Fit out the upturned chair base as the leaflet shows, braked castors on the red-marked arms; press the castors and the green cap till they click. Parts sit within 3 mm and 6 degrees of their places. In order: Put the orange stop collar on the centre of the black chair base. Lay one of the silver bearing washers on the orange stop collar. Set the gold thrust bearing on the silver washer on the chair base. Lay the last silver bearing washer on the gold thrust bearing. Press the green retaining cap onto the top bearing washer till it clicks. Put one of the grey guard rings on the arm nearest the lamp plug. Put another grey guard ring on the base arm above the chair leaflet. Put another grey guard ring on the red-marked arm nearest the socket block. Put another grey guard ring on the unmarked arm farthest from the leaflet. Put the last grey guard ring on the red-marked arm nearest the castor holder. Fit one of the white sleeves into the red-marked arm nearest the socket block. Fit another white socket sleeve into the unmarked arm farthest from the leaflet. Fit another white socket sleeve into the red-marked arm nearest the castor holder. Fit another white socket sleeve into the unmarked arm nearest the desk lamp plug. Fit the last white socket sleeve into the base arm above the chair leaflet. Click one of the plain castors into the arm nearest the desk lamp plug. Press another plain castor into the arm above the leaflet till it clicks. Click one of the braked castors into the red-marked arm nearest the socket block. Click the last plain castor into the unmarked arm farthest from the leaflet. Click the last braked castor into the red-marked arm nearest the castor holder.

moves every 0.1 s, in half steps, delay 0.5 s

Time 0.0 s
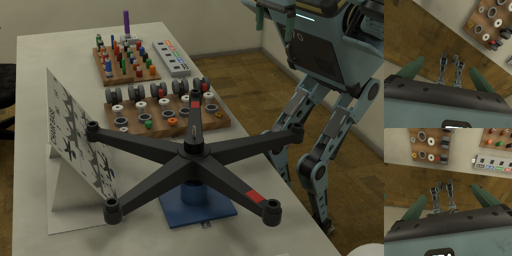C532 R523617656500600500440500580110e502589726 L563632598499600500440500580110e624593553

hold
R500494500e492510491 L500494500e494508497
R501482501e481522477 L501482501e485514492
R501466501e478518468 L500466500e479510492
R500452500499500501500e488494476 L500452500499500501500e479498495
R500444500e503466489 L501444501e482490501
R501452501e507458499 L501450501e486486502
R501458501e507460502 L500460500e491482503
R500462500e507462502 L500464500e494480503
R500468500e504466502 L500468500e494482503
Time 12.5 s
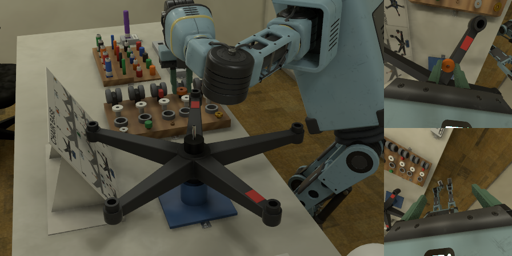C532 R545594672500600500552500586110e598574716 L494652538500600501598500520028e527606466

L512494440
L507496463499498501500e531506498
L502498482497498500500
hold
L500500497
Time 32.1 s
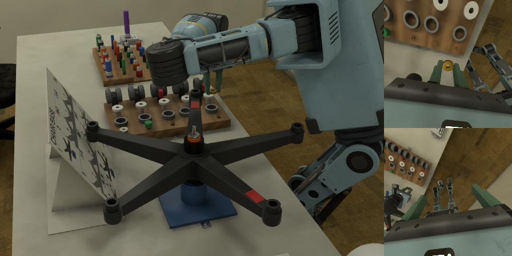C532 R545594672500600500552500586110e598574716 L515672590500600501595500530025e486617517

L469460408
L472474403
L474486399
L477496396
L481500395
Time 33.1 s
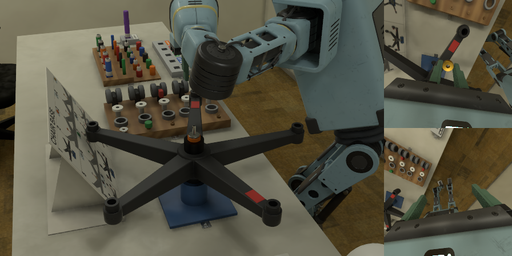C532 R545594672500600500552500586110e598574716 L500646545501600501596499530025e521605469

L510510414e585506483
L508508438e560506491
L505506462e533504497
L503502480
L503500492
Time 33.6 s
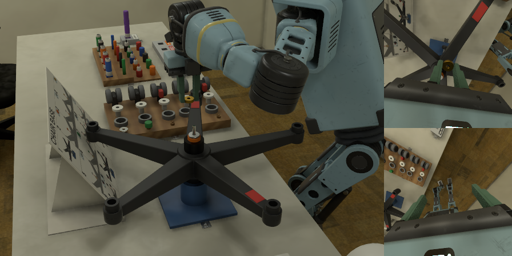C532 R545594672500600500552500586110e598574716 L498648516500600501595499530025e550606458

hold
L500500500
hold
hold
hold
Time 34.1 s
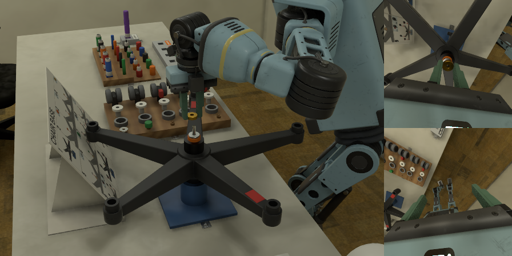C532 R545594672500600500552500586110e598574716 L500649503500600500596500530025e560607456

L503508492
L505514485
L503514486
L502512493
L500516497
L500518500
L501512501
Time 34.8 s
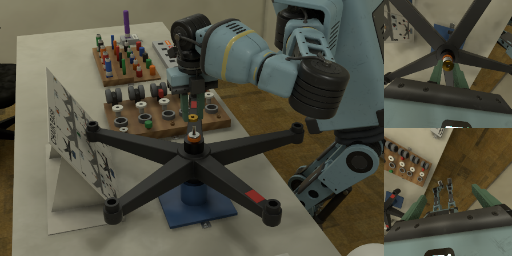C532 R545594672500600500552500586110e598574716 L501651502500600500595500530025e562607456

L500506500
hold
hold
L500510500
L500520500
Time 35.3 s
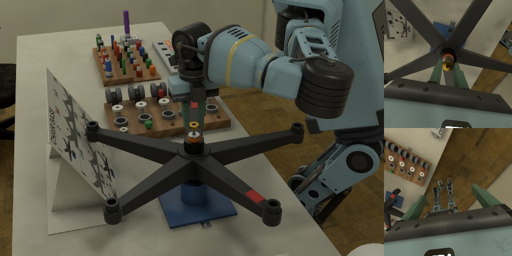C532 R545594672500600500552500586110e598574716 L501655501500600500595500530025e563607456

L500522500
L500524500
L500520500e500508500
L500516500
L500510500
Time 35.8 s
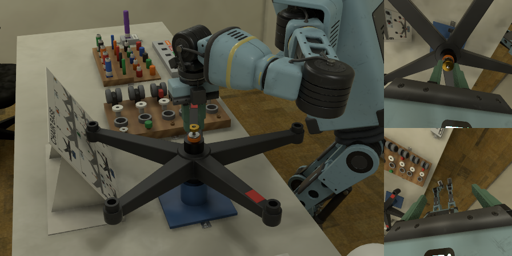C532 R545594672500600500552500586110e598574716 L501657501500600500595500530025e564606456

L500502500
hold
hold
hold
hold
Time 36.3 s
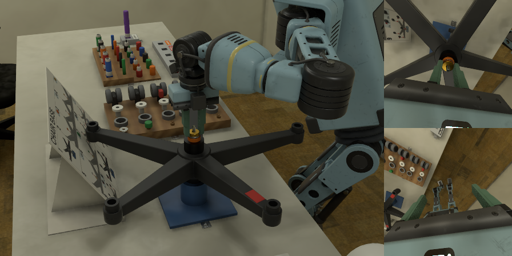C532 R545594672500600500552500586110e598574716 L501659501500600500595500530025e564607456

L500500500500500500510
hold
hold
L500500500
hold
hold
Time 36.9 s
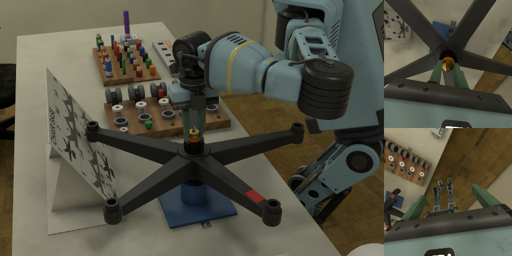C532 R545594672500600500552500586110e598574716 L501659501500600500595500530025e564607456

L500486500
L500474500
L500472500
L496478504500500500508
L479496528
L460516554e425502507
L447528572e403502514
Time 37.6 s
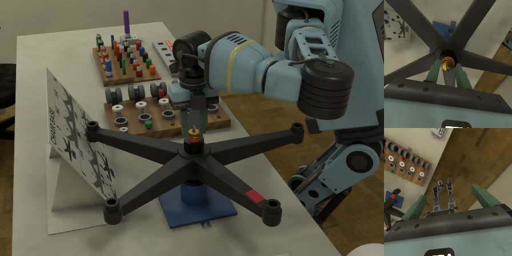C532 R545594672500600500552500586110e598574716 L501657501500600500595500530035e564607456

L444532577e392506525
L444534580
L442536579
L445540576
L445540576
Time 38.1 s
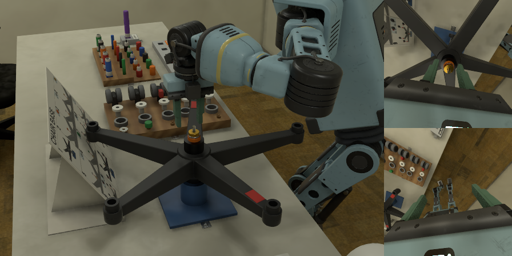C532 R545594672500600500552500586110e598575716 L495656509500600500595500530043e549606458

L445540576
L445540576
L445542576
L445544576
L447546575
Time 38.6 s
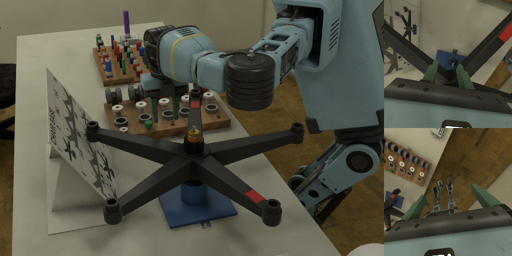C532 R545594672500600500552500586110e598574716 L480666530500600500595500530043e521608469

L447546575
L447544575e448516576
L445544573
L448540568
L456538561
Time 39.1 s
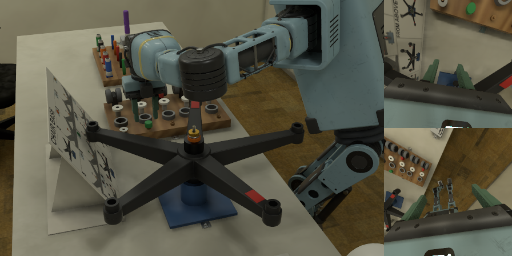C532 R545594672500600500552500586110e598574716 L464678551500600500596500530043e501613488

L469526543
L481516526
L490506512
L497504506
hold
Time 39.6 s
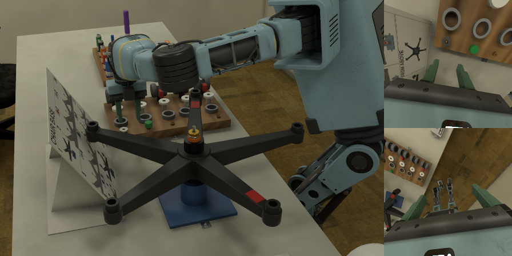C532 R545594672500600500552500586110e598574716 L450689571500600500595500530043e489618509

L499500501
hold
hold
hold
L500514500
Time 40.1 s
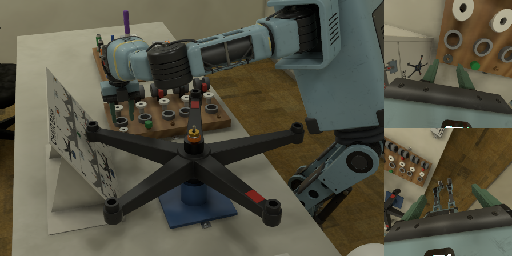C532 R545594672500600500552500586110e598574716 L446693576500600500595500530043e487620514

L497528500
L500536500
L500536500
L500526500
L499512501
hold
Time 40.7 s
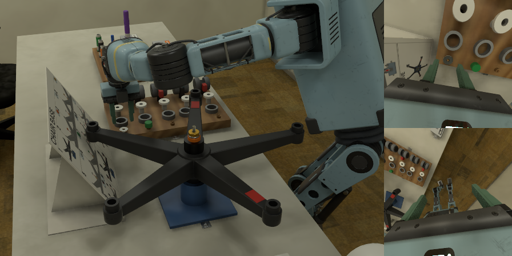C532 R545594672500600500552500586110e598574716 L446696576500600500596500530043e487621515

hold
L501500499500500500471
Le499492501
L500500500
hold
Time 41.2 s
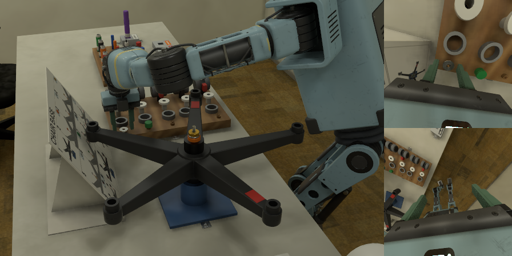C532 R545594672500600500552500586110e598574716 L445701577500600500596500530043e487624516

hold
hold
L500482500
L503466494
L519460474
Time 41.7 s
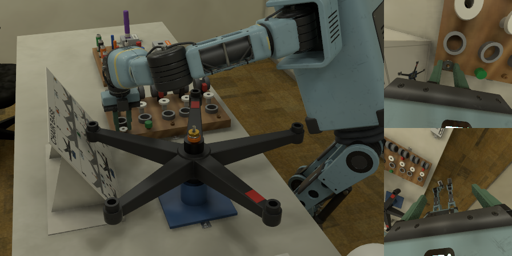C532 R545594672500600500552500586110e598574716 L446701576500600500596500530026e487623516

L538460450
L547456434
L553454428
L556452425
L555452427
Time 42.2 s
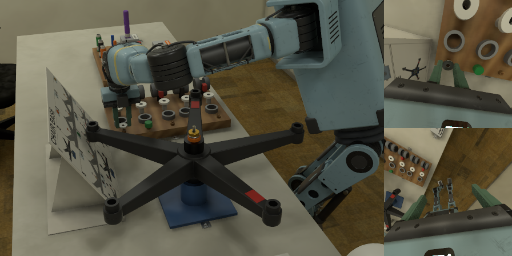C532 R545594672500600500552500586110e598574716 L447696574500600500595500530026e488620512

L555452427
L555452427
L556452425
L556452425
L555450427
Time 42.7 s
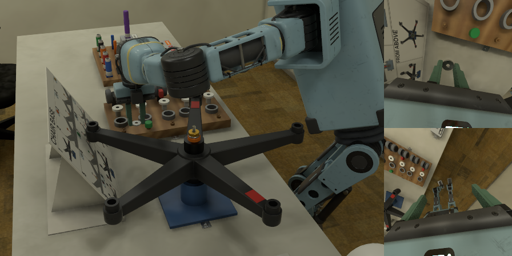C532 R545594672500600500552500586110e598574716 L462683555499600500595501530026e500614489

L553450425e581486443
L553452425e589494449
L555454427e592500455
L555452427e598496461
L553452428e594496469
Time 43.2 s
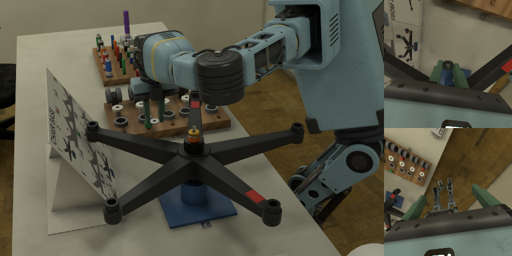C532 R545594672500600500552500586110e598574716 L477670535499600500595501530026e519608470

L552456430e591500478
L544460439e580502486
L533474456
L518482475
L509492486
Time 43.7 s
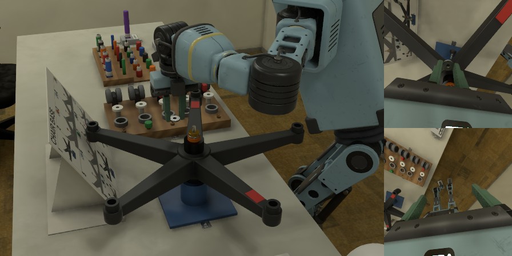C532 R545594672500600500552500585110e598575716 L492657514500600500596500530026e545607459

L504496493
hold
hold
hold
hold
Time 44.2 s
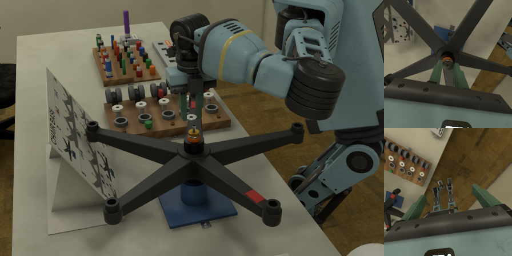C532 R545594672500600500552500586110e598574716 L500650504500600500596500530026e560607456

hold
L503506492
L506512483
L505514485
L503512492
L500516497
L500518500
hold
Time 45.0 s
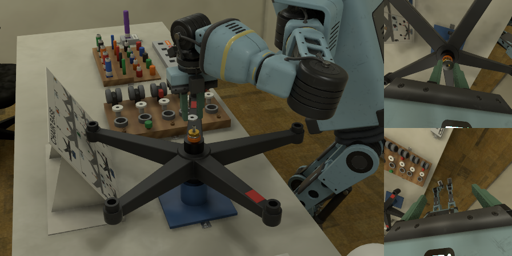C532 R545594672500600500552500586110e598574716 L501651502500600500595500530026e562607456

L500504500
hold
hold
L500510500
L500518500
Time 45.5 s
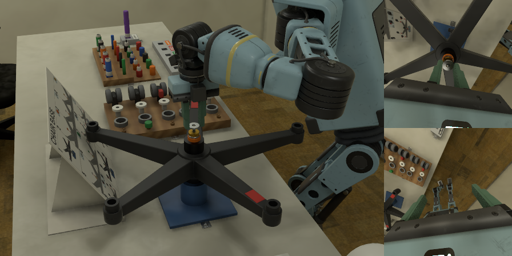C532 R545594672500600500552500586110e598574716 L501655501500600500596500530026e564607456

L501514499
hold
hold
L500500500500500500511
Le500508500
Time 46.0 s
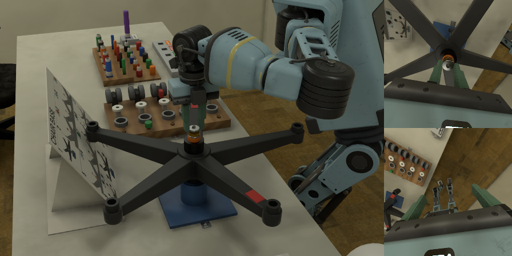C532 R545594672500600500552500586110e598574716 L501657501500600500595500530026e564607456

hold
hold
hold
hold
L500484500
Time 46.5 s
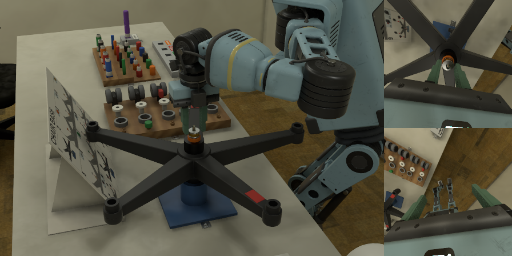C532 R545594672500600500552500586110e598574716 L501657501500600500596500530037e564607456

L497472506500500500504
L483486535
L470508567
L462526588e398498516
L459536593e389504525
L459542593e389504533
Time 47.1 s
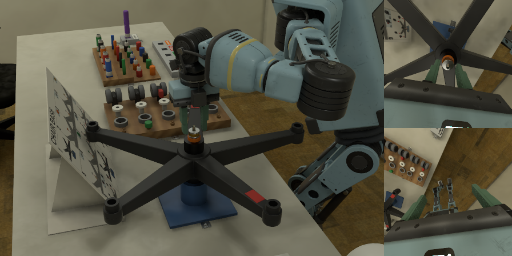C532 R545594672500600500552500586110e598574716 L501655501500600500595500530038e563607456

L460542592e393504540
L460548592
L459546591
L460548592
L460548592
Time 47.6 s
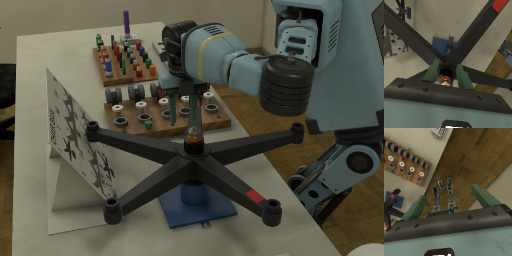C532 R545593672500600500552500586110e598574716 L492660521500600500596500530041e537607461

L460550589
L462550588
L462548591
L462548591
L462546585e452520583
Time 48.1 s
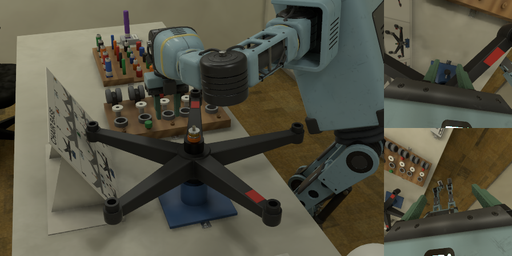C532 R545594672500600500552500586110e598574716 L481673546500600500595500530041e509610478

L466542575e462516577
L474528554
L486518532
L492508515
L496502507
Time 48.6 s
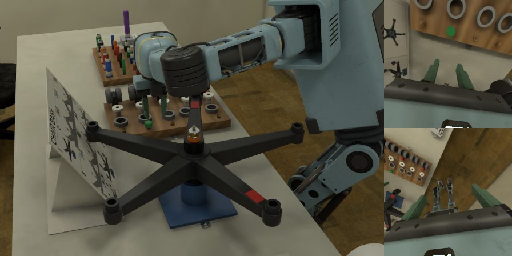C532 R545594672500600500552500586110e598574716 L470686571500600500596500530041e492617502

L498500504
hold
L500500500
hold
hold
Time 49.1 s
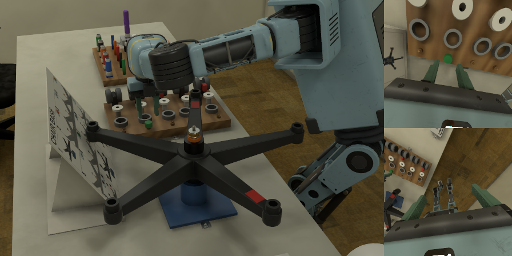C532 R545594672500600500552500586110e598574716 L465692582500600500595500530041e488619511

L500516500
L501530501
L503538500
L500536500
L499526499
L500512500
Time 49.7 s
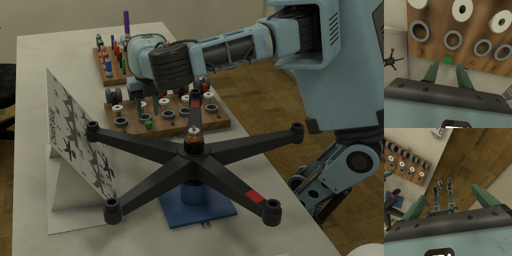C532 R545594672500600500552500586110e598574716 L465693582500600500595500530041e488620511

L500504500
hold
hold
L500500500500500500470
hold
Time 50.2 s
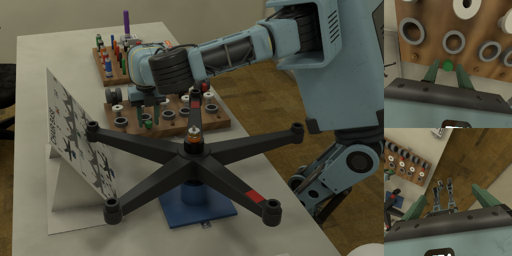C532 R545594672500600500552500586110e598574716 L465701582500600500596500530041e488623512

hold
hold
hold
hold
L500482500
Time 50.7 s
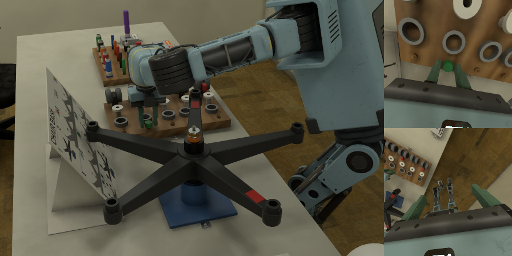C532 R545594672500600500552500586110e598574716 L465701582500600500596500530024e488623512

L503466494
L514458468
L526456440
L534450422
L538446412
L540446411
L540446411
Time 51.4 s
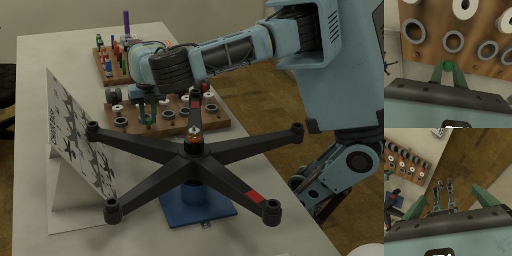C532 R545594672500600500552500586110e598574716 L466696581500600500596500529024e490621508

L540446411
L540446411
L540446411
L538446412
L538446412e595488441
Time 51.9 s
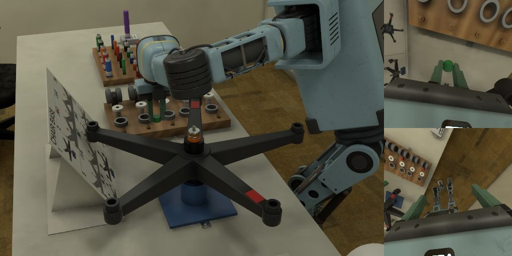C532 R545594672500600500552500586110e598574716 L476682559499600500596501530024e503613485

L540446411e601496450
L540448411e603498458
L538448412e599502468
L537450416e591506478
L532454426e584500484
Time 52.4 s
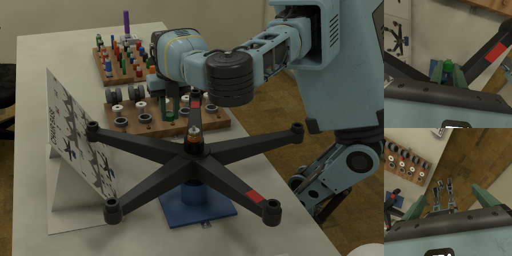C532 R545594672500600500552500586110e598574716 L487667534499600500596501530024e528607465

L524468444e557502493
L514478465
L505488482
L502496493
hold
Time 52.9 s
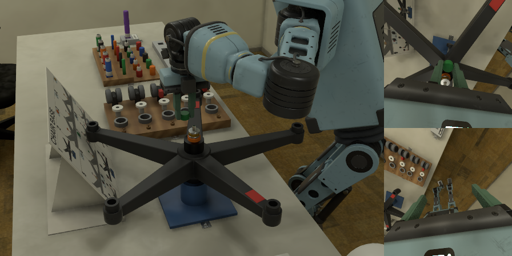C532 R545594672500600500552500586110e598574716 L497653510499600501596500530024e555607457

hold
hold
hold
hold
L505508490
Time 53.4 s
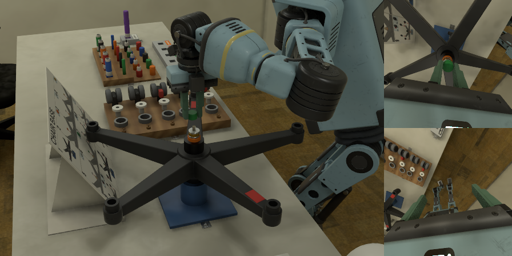C532 R545594672500600500552500586110e598574716 L500649504500600500596500530024e560608456

L506514480
L505514485
L502514493
L501518499
L500518500
L500510500
L500504500
hold
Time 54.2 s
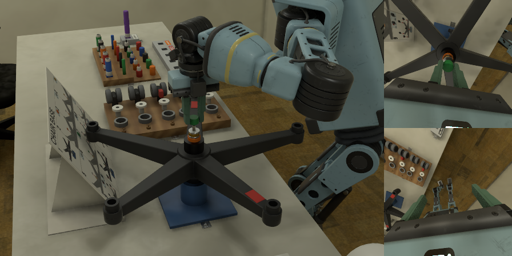C532 R545594672500600500552500586110e598574716 L501652501500600500595500530024e563608456

hold
L500508500
L500516500
L500516500
L501520499
